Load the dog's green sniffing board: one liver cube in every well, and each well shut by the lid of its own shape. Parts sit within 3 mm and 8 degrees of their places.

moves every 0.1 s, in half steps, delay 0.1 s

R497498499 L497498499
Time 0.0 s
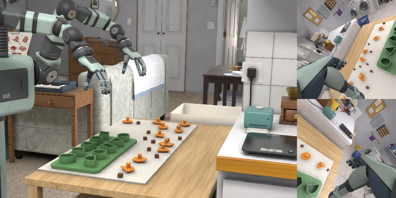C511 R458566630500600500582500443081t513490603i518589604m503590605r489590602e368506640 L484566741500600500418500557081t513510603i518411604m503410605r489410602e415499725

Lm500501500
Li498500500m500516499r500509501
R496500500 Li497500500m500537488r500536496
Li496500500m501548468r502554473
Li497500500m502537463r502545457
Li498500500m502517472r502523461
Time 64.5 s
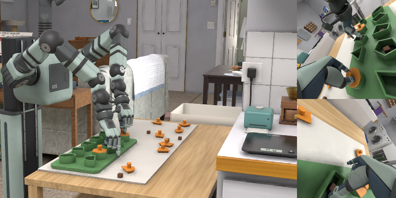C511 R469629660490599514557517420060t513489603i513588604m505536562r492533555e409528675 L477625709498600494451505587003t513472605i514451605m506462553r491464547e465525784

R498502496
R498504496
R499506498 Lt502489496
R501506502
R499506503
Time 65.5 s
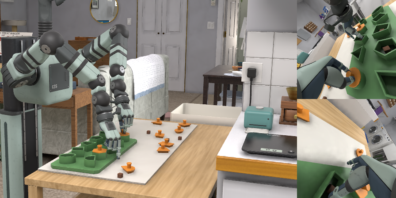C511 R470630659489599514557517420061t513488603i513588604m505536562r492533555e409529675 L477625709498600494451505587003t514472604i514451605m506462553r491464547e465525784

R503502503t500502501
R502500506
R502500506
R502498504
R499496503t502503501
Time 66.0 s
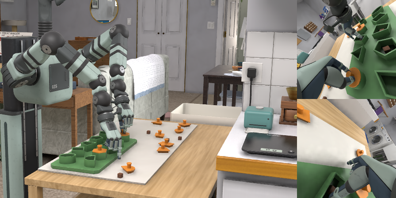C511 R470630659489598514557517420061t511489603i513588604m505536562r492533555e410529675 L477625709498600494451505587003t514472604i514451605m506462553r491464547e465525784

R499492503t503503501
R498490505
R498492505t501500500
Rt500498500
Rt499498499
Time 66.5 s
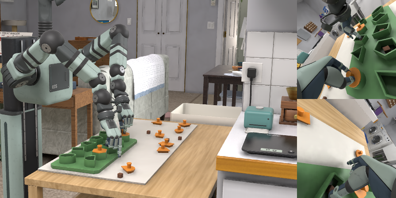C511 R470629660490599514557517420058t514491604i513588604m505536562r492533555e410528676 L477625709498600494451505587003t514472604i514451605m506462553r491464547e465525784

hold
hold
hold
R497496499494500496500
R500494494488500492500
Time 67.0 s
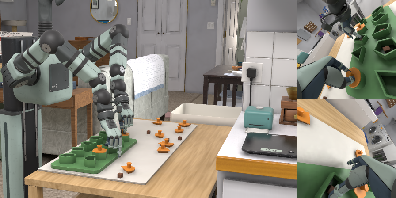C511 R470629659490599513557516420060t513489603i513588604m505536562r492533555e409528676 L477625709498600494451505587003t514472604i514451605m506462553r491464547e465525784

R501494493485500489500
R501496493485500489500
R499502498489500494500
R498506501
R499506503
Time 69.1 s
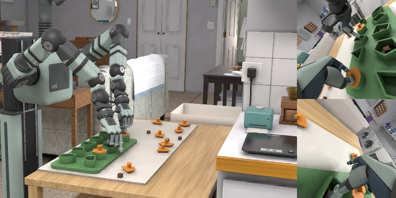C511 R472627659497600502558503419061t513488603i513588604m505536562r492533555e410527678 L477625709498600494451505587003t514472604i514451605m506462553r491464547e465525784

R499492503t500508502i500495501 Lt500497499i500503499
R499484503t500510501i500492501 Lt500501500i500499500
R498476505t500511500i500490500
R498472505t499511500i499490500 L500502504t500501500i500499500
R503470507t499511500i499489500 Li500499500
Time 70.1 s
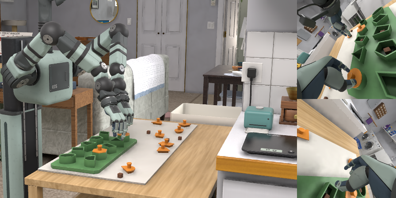C511 R476615663497600502560503420026t512512605i513565606m505536562r492533555e409521682 L477622709498600494451505587016t513481604i513442606m506464556r491465550e465524785

R541488542499490498500t500503500i500495500m500501500 L510456524500496500500m500499505r500501504
R542494544500490500500t500504500m500500501r500500501 L517468536500490500500t500499500r500501504
R543496541500490500500t500505500 L524482544500484500500m500500502
R543498543499490498500t500505499i500495499m500499500r500500499 L528490547503480501500m500500501
R543500543499490498500t500501500i500499500 L527498550503478501500
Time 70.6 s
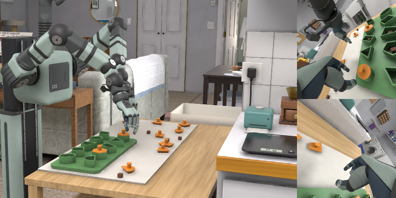C511 R488613673498600502567503426019t513517604i513560605m505537563r492533556e415522690 L481614717499600494444504583015t513480604i513441606m506464562r491467555e463517793

R541502542499490498500t500501500 L527500550503478501500
R541502542499490498500i500502500 L527506550503478501500
R543502541499490498500 L527508550503478501500
R541506542500490500500 L526510548502478499500
R541506542500490500500 L528510547502478499500
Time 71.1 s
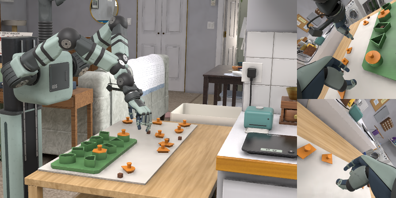C511 R500613684499600501573502432018t513518604i513560605m505536562r492533555e421526697 L489615729499600496428502570015t513480604i513441606m506464562r491467555e463515799

R541508542499490498500 L526514548503478501500
R543510541499490498500 L526516548503478501500
R541512542499490498500 L526520548502476499500
R540512540499492498500 L525520546502476499500
R540514540499492498500 L524524544503478501500
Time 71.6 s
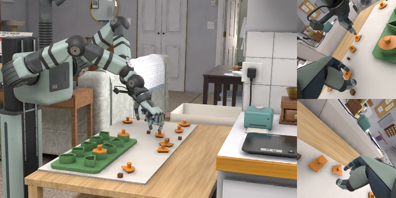C511 R511616695499600501579501439018t513518604i513560605m505536562r492533555e428534705 L496619741499600498415501553015t513480604i513441606m506464562r491467555e464515802

R538518541499490498500 L524526544503478501500
R536524539498490501500 L523532540502478499500
R531530535498490501500 L520536537504478498500
R523534525499492498500 L515538526504482498500
R512534514499494498500 L509538516502488499500
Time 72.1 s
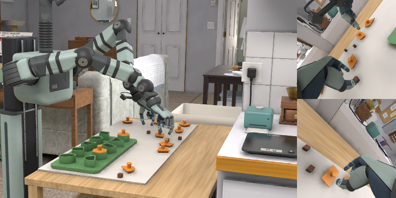C511 R521622704499600500584501446018t513518604i513560605m505536562r492533555e433546715 L502627752499600500406499535015t513480604i513441606m506464562r491467555e467519801

R501522508 L501524508500494500500
hold
hold
hold
R496512500t500502500 L501508502t500498500i500503500
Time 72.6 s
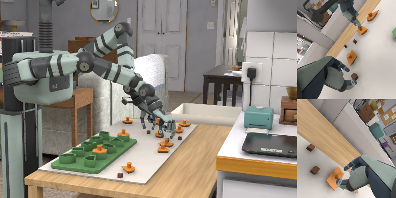C511 R523626705499600500585500448018t513518604i513560605m505536562r492533555e435551716 L503631753500600500405499531015t513480604i513441606m506464562r491467555e469522798

R496524500t500505500i500496500 L502516504t500495500i500506500e514524488
R496526502 L502520504i500506500
R494522502t500504500 L500516504t500495500i501506500
R494512502t500504500i500496500 L497510503t500496500i501506500
R494504502t500504500i500496500 Lt500496500i501506500
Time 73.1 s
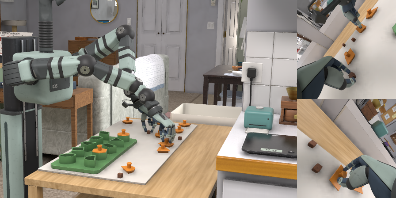C511 R523631705499600500585501448011t513523604i513557605m505536562r492533555e435555716 L503634753499600501405499531007t513475604i513448606m506464562r491467555e471525797

R494500502i500496500 Lt500498500i500503500
Rt500504500i500496500 L499498503t500496499i500505498
Rt500499500i500496500 L496484500t501492497i501509496m500500498r500499498
R496498502i501496500 L487468495t501488496i502512495m500500497r500500497
R491484499i501495500 L468452481500506500500
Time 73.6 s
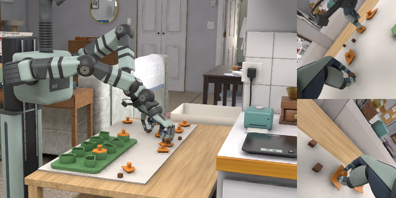C511 R523632705499600500585500448006t513526605i513551605m505536562r492533555e435555716 L503632752500600500405499531004t513474604i513451605m506464561r491466554e471525797

R484466493i501495500 L449444465500512500500m500500497r500500498
R464448480501502497500i500495500 L434448454500518500500m500500497r500500498
R439440467499506498500t500506499i500497499 L427456448500522500500r500500498
R422444456500508500500t501511497i501494497m500500498r500501498 L423466445500524500500
R414454453500508500500t501515496i502491496m500500497r500500497e455430432 L423474445500524500500m500500497r500499498
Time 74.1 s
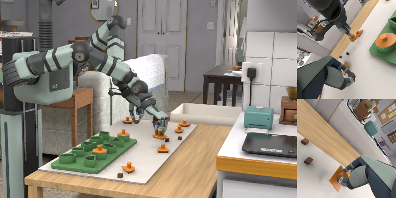C511 R514620699501600499584499446005t513524605i513548606m505536562r492533555e431540709 L488619740500600500411500545003t513473604i513451605m506463557r491466551e461514794

R408464449500510500500t501512497i502490496 L423482445500526500500
R405472448500510500500i502489496m500500497r500500498 L423486443500526500500
R405478448498510501500m500500497r500500498 L421494444498526501500m500499498r500499498
R405484446498512501500t501511497r500500498 L421502444498524501500
R404492444500512500500 L426518446498524501500e487526441
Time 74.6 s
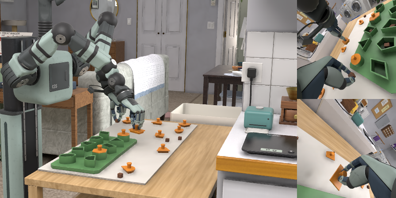C511 R489612684501600499579498438003t513527604i515548605m505536558r492534551e416521694 L467615724500600500424500565004t513473604i513451605m506463554r491465548e452510785

R406502445500510500500m500500497r500500498 L435536451500524500500e497538439
R411518450498510501500 L458548472500520500500
R419532455498510501500 L483552490498514501500
R450538473500508500500m500501498r500501498 L498542501498508501500
R477538490500506500500 L502528504
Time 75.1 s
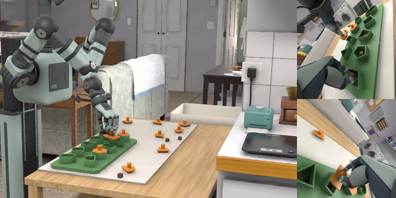C511 R466616669502600498572497431003t513527604i515548605m505536554r492534549e403515682 L455626715500600500436500577004t513473604i513451605m506462553r491465548e450517773

R492524501 L500514504
R497508503
Rt502511497r499501499
hold
hold
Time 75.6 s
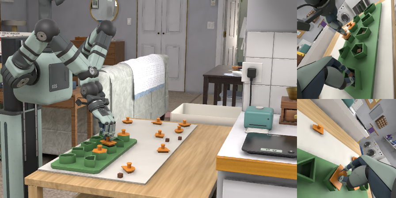C511 R465620668502600498571497430004t513527604i515548605m505537553r491535547e404518680 L456628715500600500437500577004t513473604i513451605m506462553r491465548e451520771

hold
R500500504496502502500
R500500504494504500500
R500504504494504500500
R499510503
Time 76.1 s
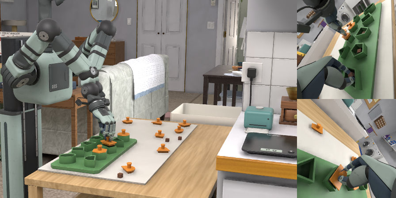C511 R465620668502600495570495429004t513527604i515548605m505537553r491536547e405518682 L456628715499600500436500577004t513473604i513451605m506462553r491465548e451520771

R499512503
R497512503
hold
hold
hold
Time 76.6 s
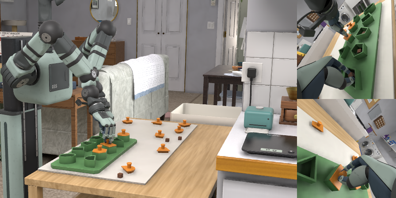C511 R465623668501600494570495428004t513527604i515548605m505537553r491536547e408520682 L456628715499600500436500577004t513473604i513451605m506462553r491465548e451520771

R499500503t501506499i500494498 L499502503503500501500t501494499i501505499
R499502503t500499500i500499500 L501502502503498503500t500499500i500501500
Ri500501500 Lt500501500i500499500
hold
Rt500499500i500501500 Lt500501499i500499499
Ri500501500 Lt500501500
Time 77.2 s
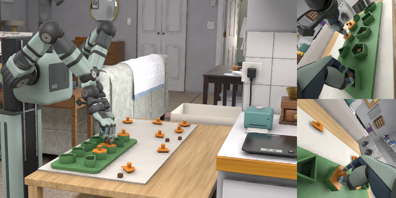C511 R465623668501600494570495428006t513525605i515550606m505537553r491536547e408520682 L456629715498600502436498577006t513475604i513449605m506462553r491465548e452520771

R500492504t500495500i500506500 L500494504t500505500i499495500m500500501
R500482504t500490500i499510500m500499504r500499504 L500482504t500508500i499491500m500500503r500501504
R502462504t500492500m500500505r500500505 L501466508t500506500m500501504
R509448507t500497500m500500505r500500506 L505452513t500503500i500495500m499501506r500501505
R542452518500492500500i499502500m500500505r501499505 L514452524500502500500m499501506r500501504
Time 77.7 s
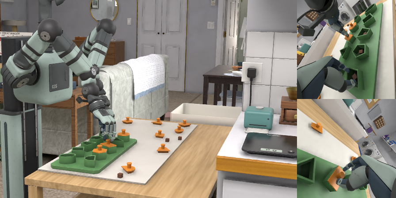C511 R465619668501600494570495428018t513518605i514558606m505537556r491535549e406517683 L456625716498600502436498577017t513481604i512442605m506463555r491465550e451517773

R579466528501480502500m500500504 L523460534500504500500r500501504
R601484535501470502500m500500503r500499503 L532470541500504500500m500500502
R604496533501462502500m500500502 L533478545500504500500m500500502
R604504533503456501500r500500501 L534482547499506498500
R602508532503456501500 L532486547497506499500
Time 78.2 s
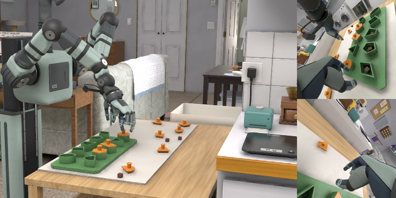C511 R485612675501600495583497444018t513518605i513560606m505537562r491534555e410518687 L463615724498600502438498578018t512482604i513440605m505464561r491467555e454510788

R600516533503456501500 L533490549500506500500
R598526533503456501500 L535492548500506500500m500499500
R592540529503456501500 L537492548499506498500
R580550526503458501500 L537494550499506498500
R546552518502466499500 L535498548
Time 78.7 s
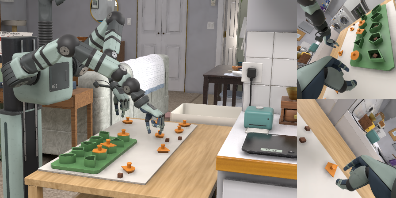C511 R512617683500600498598500481018t513518605i513560606m505537562r492534556e424535691 L472612736499600501442499582018t512482604i513440605m505464562r491467555e460510805

R515544509502474499500 L532498545498504501500
R497526503 L519498531
R494508502
hold
hold
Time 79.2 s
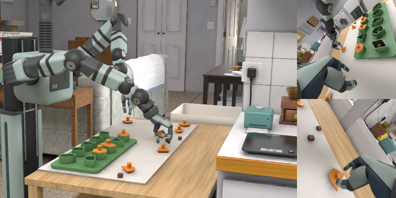C511 R519626685499600499600501501018t513518605i513560606m505537562r492534556e428547691 L479611745499600500445500583018t512482604i513440605m505463562r491467555e462512818

hold
hold
R498510505t500504500i500495500
R498522505t500506500i500494500
R497526503i500493500
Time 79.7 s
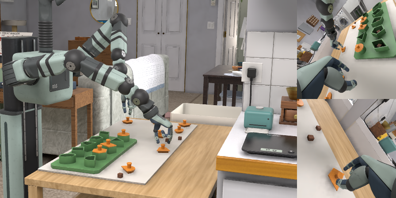C511 R519627685500600500600500500017t513518605i513560606m505537562r492534556e428548691 L479611745499600500445499583018t512482604i513440605m505463562r491467555e462512818

R496520502t500505500i500493500
R497512503t499505500i500493500
R495504504t500505500i501493500
Rt500500499i501493500
Rt500502499i501494499
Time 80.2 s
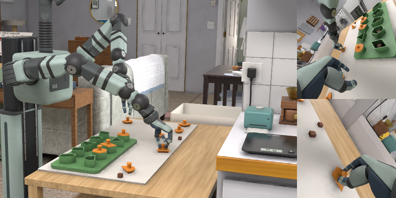C511 R519631685500600500600500500006t512525605i513550606m505537562r492534556e429551691 L479611745499600500445499583018t512482604i513440605m505463562r491467555e462512817

Rt500506498i501493497
R495498504t501512497i502490496m500500498r500500498
R493484503t501515496i502488495m500500497
R485466500502498499500r500500497
R460448497501492497500m500500497
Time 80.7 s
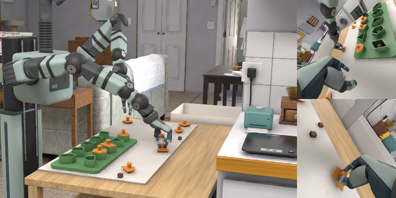C511 R519630685499600500600501500004t512526604i514548606m505537561r492534554e429550691 L479611744499600500445499583018t512482604i513440605m505463562r491467555e462512817

R429440495499484498500m500500497r500500498
R403442490500474500500r500500498e432430439
R385448489502466499500
R377458490502462499500t503512496m500500497r500500498
R373468489500462500500
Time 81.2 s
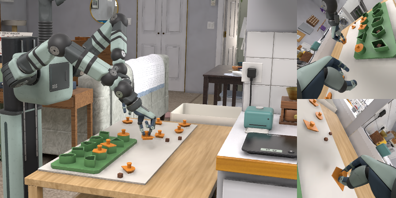C511 R499616682501600500598499518004t512526604i514548606m505537557r492534551e413529679 L479611745499600500445499583018t512482604i513440605m505463562r491467555e462512818

R371476490501462502500r500500498
R370484488503460501500t502512497m500500498r500501498
R371494486502460499500
R373506485500462500500
R383522489500462500500m500501499r500501499
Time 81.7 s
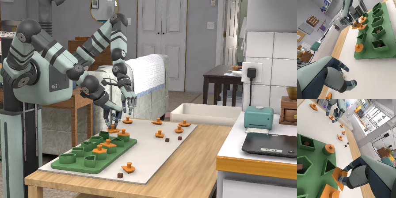C511 R465611678502600501586498551004t513526604i514548606m505537554r492535548e388518668 L479611745499600500445499583018t512482604i513440605m505463562r491467555e462512818

R404534492500462500500
R438542495500468500500
R471540499500478500500e514536475
R491526499500488500500
R496510502
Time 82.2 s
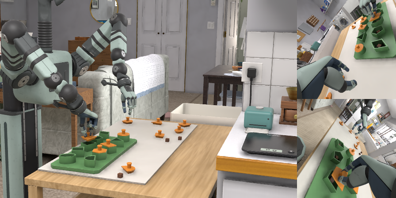C511 R444619676502600502567497574004t513526605i514548606m505538553r492536547e379520662 L479611744499600500445499583018t512482604i513440605m505463562r491467555e462512818

hold
hold
R502498504499502503500
R503500503498506505500
R501504502
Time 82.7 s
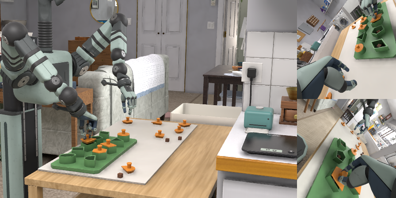C511 R444620675502600502566497575004t513526605i514548606m505538553r492536547e380521662 L479611745499600500445499583018t512482604i513440605m505463562r491467555e462512818

R499508503
R499512503
R499510503
R497506503
hold
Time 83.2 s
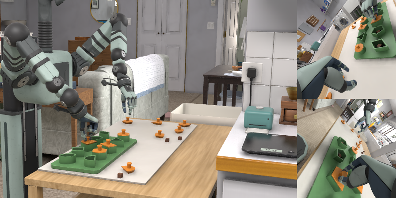C511 R445622675500600501568499574004t513526605i514548606m505538553r492536547e381522662 L479611744499600500445499583018t512482604i513440605m505463562r491467555e462512818

hold
hold
hold
hold
hold
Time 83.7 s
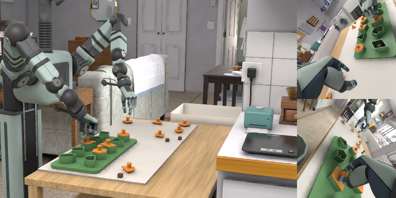C511 R444623675500600501568499574004t513526605i514548606m505538553r492536547e381522662 L479611744499600500445499583018t512482604i513440605m505463562r491467555e462512818

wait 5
L500500504501498497500
hold
R499500503 L499500503500500500500
hold
hold
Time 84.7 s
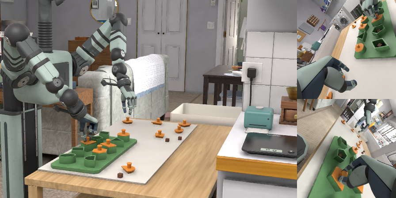C511 R444623675500600501568499574004t513526605i514548606m505538553r492536547e381522662 L479611745500600501444499583018t512482604i513440605m505463562r491467555e462512817

Rt501509498i501491497 L500502506
R499502503t500503499i500497499 L501500508
Rt500499500i500501500 L502500510
L504500509500498500500
Rt500499500i500501500 L504500509
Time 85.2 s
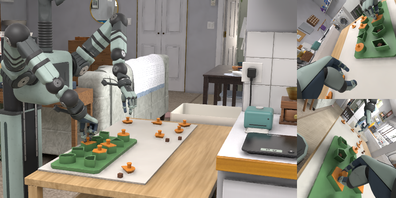C511 R444623675500600501568499574006t513525605i513549606m505538553r492536547e381522662 L479611745500600501444499583018t512482604i513440605m505463562r491467555e462512818

L502500510500498500500
R499492503t501497500i500503500 L502502510
R500482504t500494500i499509499m500499502r500499502 L502502510500498500500
R500462504t500493500i499510499m500500504r500499504 L502500510
R506448509500502500500i500507500m500499507r500498505 L503500512
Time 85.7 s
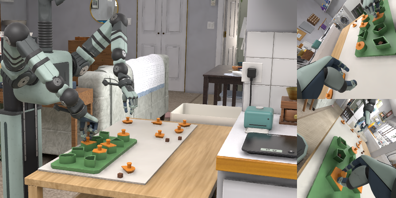C511 R445621675500600501568499574011t513522605i513552606m506538553r492536548e381521662 L480612747500600501443499582018t512482604i513440605m505463562r491467555e462512819

R539446527500508500500t500499500i500503500r500499505 L503500512500498500500
R575454547500516500500t500501500m500501503r500499504 L502500510
R602470560500526500500t500502500m500500502r500500503 L504502509498498501500
R613486566501534502500m500500502 L504502509
R617496569500538500500m500499503 L504500509500498500500
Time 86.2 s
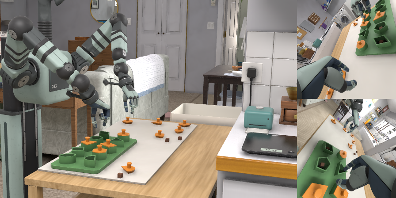C511 R459609683500600501576499565017t513518605i513559605m506537560r492534555e386516669 L481611749499600501442499581018t512482604i513440605m505463562r491467555e462513821

R615502570499540498500m500500502 L502498510
R615508570499540498500 L502500510
R614512568498538501500 L502500510500498500500
R616518567498538501500 L504500509
R616524567497538499500 L502500510500498500500e510508494
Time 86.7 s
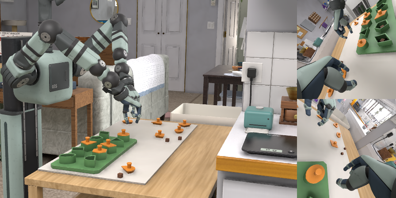C511 R490610701499600501594500535016t513519605i513559605m506537562r492534555e409520684 L482611751499600501441499580018t512482604i513440605m505463562r491467555e462513823

R613530564497538499500 L502500510e510508494
R610538563497540499500 L502502510499498498500
R594552555497540499500 L502500510
R572560544497538497500 L502500510500498500500
R538554525497530497500 L502500510
